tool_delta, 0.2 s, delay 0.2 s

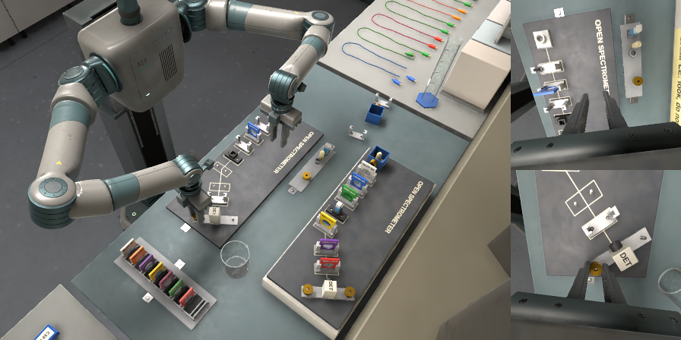R -185 1217 663, 0 100 0, 70 0 -71, 26. L 81 1138 910, -1 100 0, 78 1 -62, 32. Base. Camera 1243, 0 82 57, 100 0 0

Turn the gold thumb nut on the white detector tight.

R501500500499500616492 L555565500499500500500 B500500500
